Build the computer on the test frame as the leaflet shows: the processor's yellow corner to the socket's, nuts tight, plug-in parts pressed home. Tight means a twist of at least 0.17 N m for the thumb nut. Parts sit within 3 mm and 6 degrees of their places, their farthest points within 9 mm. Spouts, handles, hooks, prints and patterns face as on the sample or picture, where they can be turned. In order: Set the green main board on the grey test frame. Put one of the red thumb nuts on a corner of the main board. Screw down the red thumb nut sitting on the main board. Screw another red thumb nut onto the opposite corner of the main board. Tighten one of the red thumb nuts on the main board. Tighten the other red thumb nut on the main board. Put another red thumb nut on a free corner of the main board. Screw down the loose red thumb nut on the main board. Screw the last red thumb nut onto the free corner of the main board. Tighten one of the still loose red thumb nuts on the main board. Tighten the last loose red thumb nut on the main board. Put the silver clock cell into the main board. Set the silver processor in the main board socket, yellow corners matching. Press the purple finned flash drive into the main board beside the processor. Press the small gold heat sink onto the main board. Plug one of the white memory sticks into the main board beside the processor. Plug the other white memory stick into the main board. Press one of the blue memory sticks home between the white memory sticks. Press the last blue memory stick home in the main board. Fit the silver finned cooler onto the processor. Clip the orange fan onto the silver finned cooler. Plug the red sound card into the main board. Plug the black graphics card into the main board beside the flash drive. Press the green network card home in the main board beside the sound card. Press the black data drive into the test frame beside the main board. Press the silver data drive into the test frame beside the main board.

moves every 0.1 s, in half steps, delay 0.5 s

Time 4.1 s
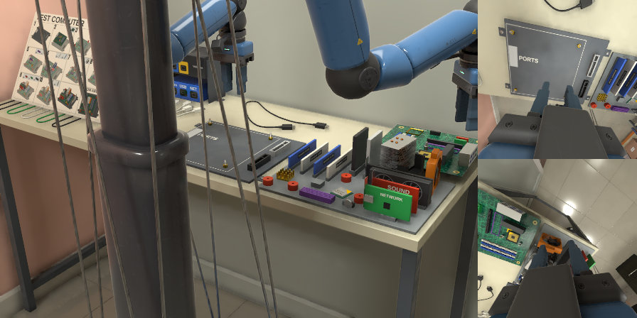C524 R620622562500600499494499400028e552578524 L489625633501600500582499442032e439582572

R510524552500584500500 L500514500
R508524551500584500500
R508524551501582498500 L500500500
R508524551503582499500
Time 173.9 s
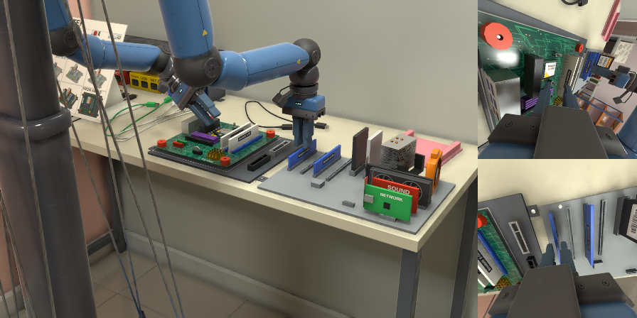C524 R537652607500600499582499443014e479581554 L481647647564562455551422464026e392580620

R500500500500500500485
hold
hold
hold
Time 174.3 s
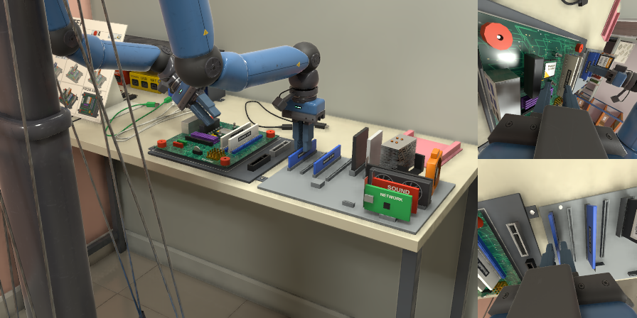C524 R537653607500600499582499443014e479581554 L481647647564562455551422464026e392580620

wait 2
R500496500
R500486500
R498474499
R498460499
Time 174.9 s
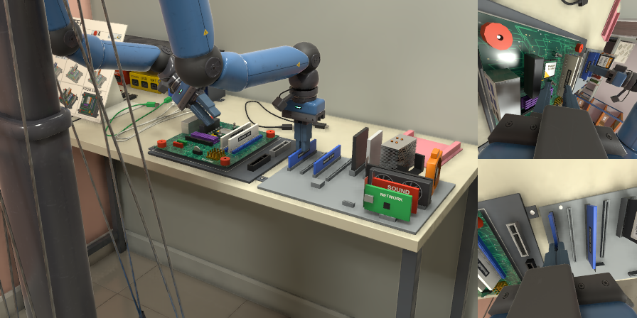C524 R537653607500600499582499443004e479581554 L481647647564562455551422464026e392580620

R498452499
R500458500
R500472500
R500484500
hold
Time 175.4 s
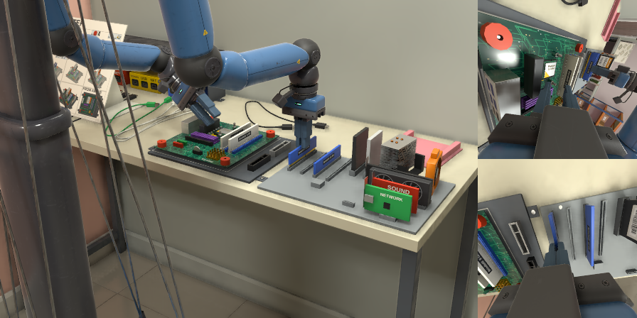C524 R537649607500600499582499443004e478581554 L481647647564562455551422464026e392580620

hold
hold
hold
R497484501
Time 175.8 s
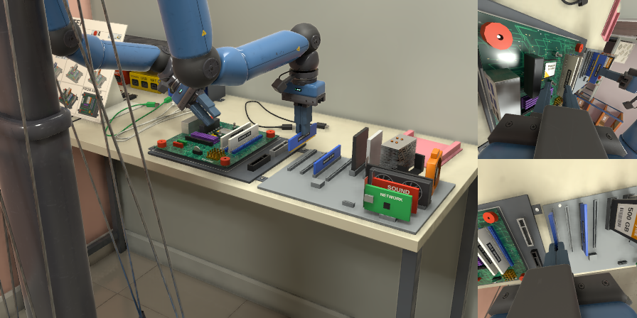C524 R537641607500600499582499443004e478581553 L481647647564562455551422464026e392580620

R490468506
R467470520
R442482536
R418494550
R403502560502500501500
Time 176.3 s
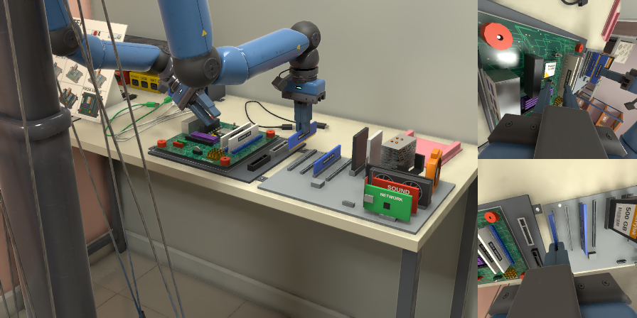C524 R537640607500600499582499443004e478581553 L481647647564562455551422464026e392580620

R397506563
R400508562
R413520556
R430534545
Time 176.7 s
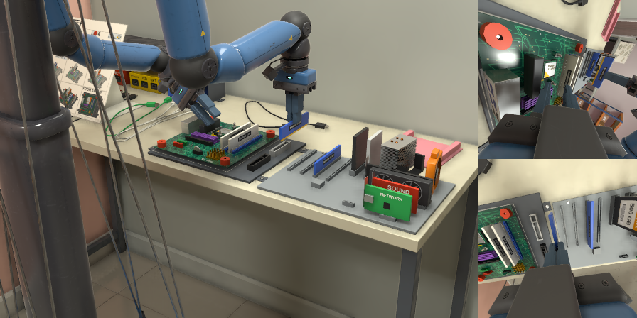C524 R528635613501600499582499442004e475581553 L481647647564562455551422464026e392580620

R457544526
R482546511
R495532504
R499514502
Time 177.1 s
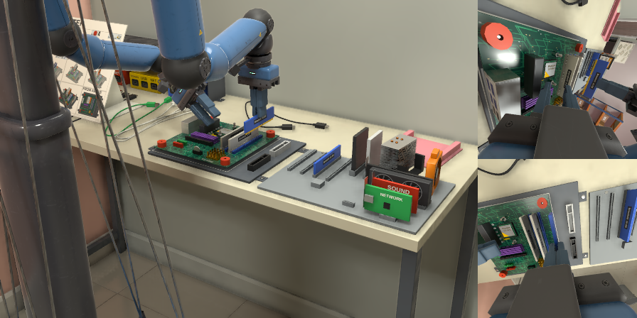C524 R506637627501600499582499443004e472581555 L481647647564562455551422464026e392580620

R500504500
hold
hold
hold
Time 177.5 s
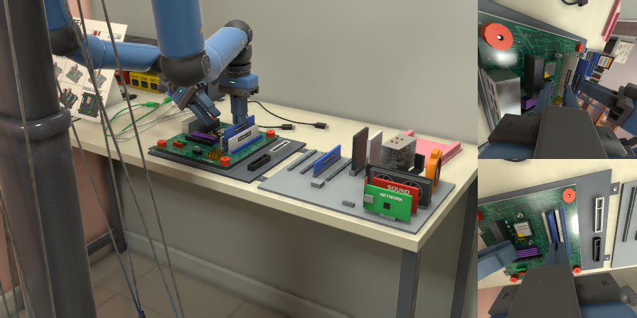C524 R498646632500600500582499443004e472581556 L481647647564562455551422464026e392580620

hold
R500502500498500503500
R500504500495500504500
R502504501495500504500
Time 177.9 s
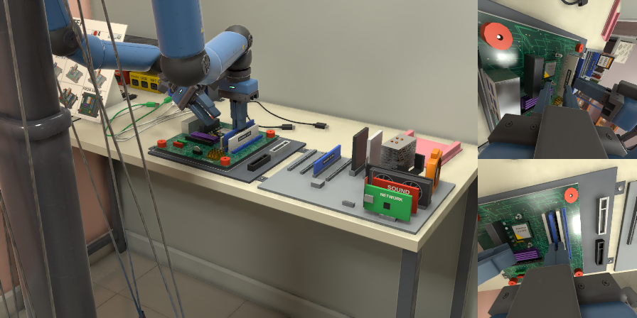C524 R498647632500600500582500443004e472581556 L481647647564562455551422464026e392580620

R502504501495500504500
R500506500
R500506500
R503506502
R506508506
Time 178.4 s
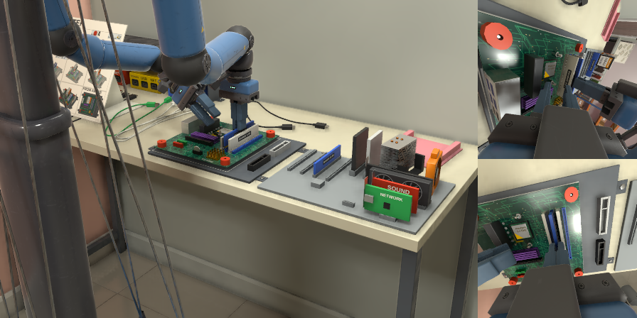C524 R498648632498600498582500443004e473581558 L481647647564562455551422464026e392580620

R506510506502500497500
R504514505505500496500
R503518502507500495500
R502522501507500495500
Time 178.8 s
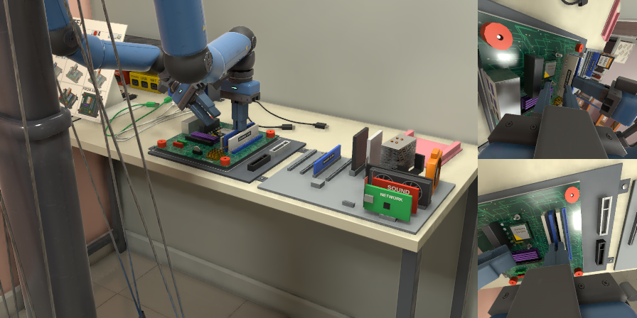C524 R498648632497600496582500443004e473580560 L481647647564562455551422464026e392580620

R501512498
R499502497
hold
hold
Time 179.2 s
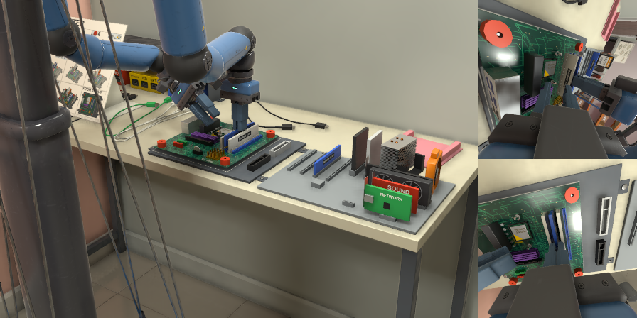C524 R498649632498600497582500443004e473581559 L480647646564562455551422464026e392580620

hold
R499498497500500500500
hold
hold
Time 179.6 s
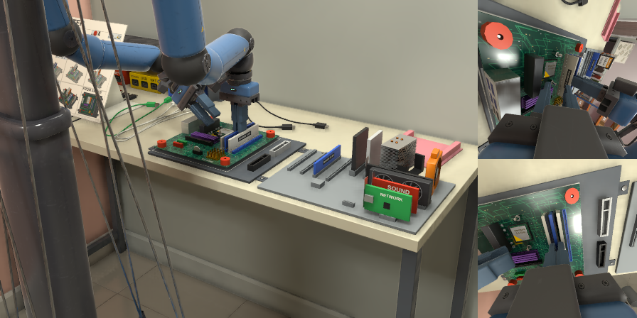C524 R498649632499600499582500443004e472581557 L481647647564562455551422464026e392580620

hold
hold
hold
R499498497
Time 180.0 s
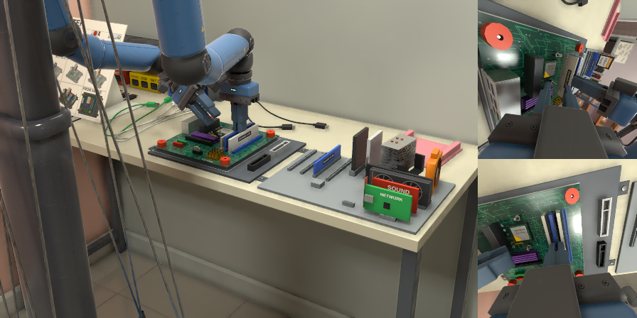C524 R498649632499600499582500443004e472581557 L481647647564562455551422464026e392580620

hold
R499498497500500500510
R499498497500500500507
hold
hold
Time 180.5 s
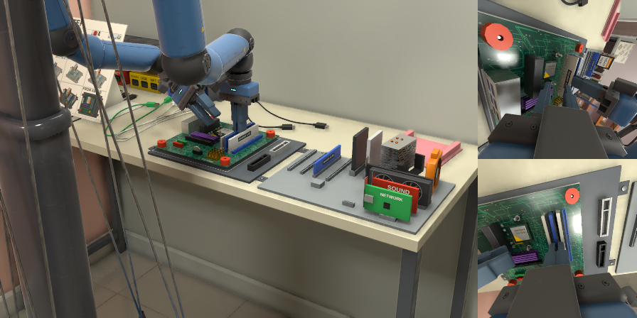C524 R498649632499600499582500443004e472581557 L481647647564562455551422464026e392580620

hold
R499496502
R500490500501500498500
R500490500
hold
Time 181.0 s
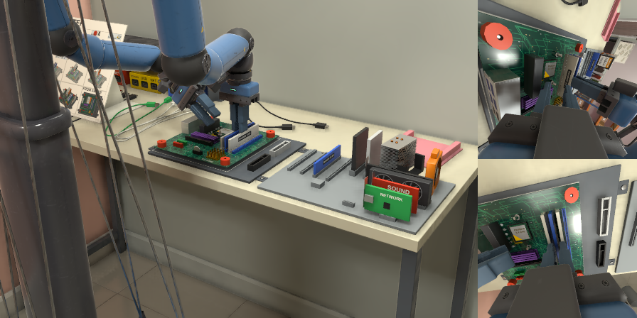C524 R498649632499600499582500443011e472581557 L481647647564562455551422464026e392580620

R500498500
hold
R500498500502500501488
hold
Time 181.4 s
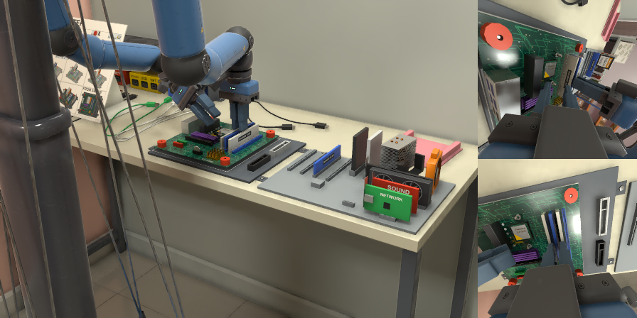C524 R498648632500600500582500443011e472581557 L481647647564562455551422464026e392580620

hold
hold
hold
R500502500
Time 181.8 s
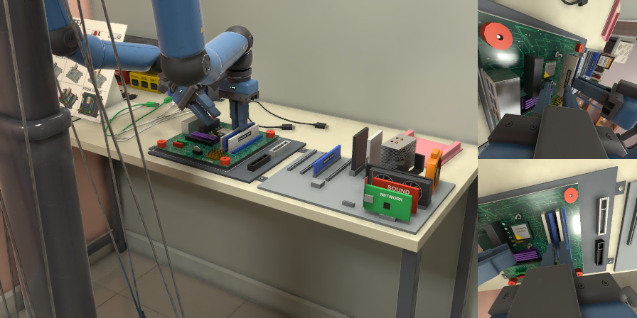C524 R498647632500600500582500443011e472581556 L481647647564562455551422464026e392580620

R500506500
R500512500
R498518499
R499522497
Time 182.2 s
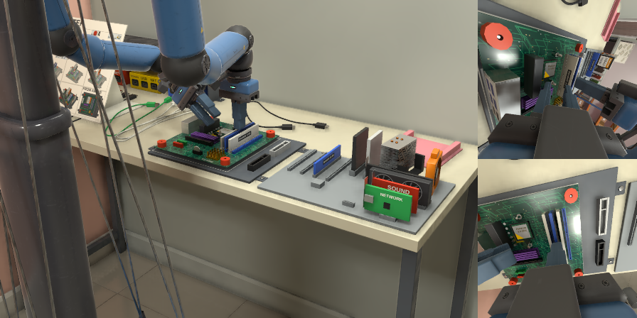C524 R498647632500600500582501443000e472581556 L481647647564562455551422464026e392580620

R500530496
R500532496
R500534496
R500530496
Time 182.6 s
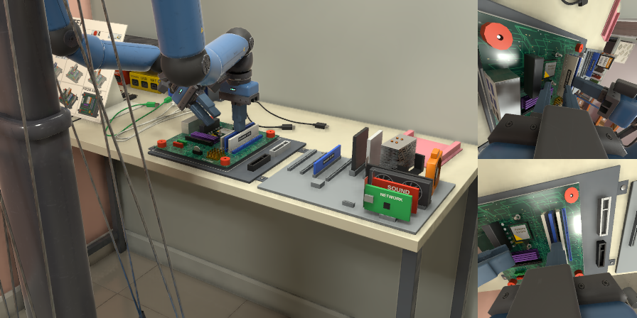C524 R498649632499600500582501443000e472581557 L481647647564562455551422464026e392580620

R500522496
R502514497
R501502498
R501498498
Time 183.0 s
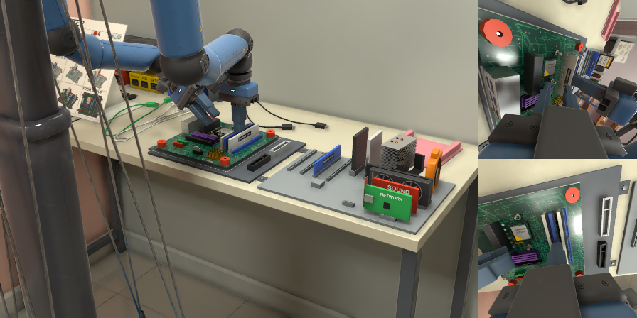C524 R498649632499600501582501443000e472581557 L480647646564562455551422464026e392580620

hold
hold
hold
hold
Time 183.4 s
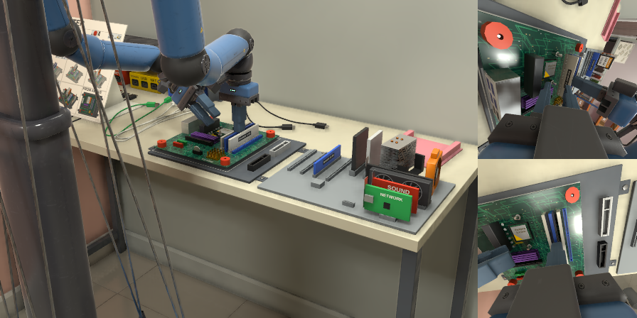C524 R498649632499600500582501443000e472581557 L481647647564562455551422464026e392580620

R503482499500500500515
R509468496
R532466481
R557474461
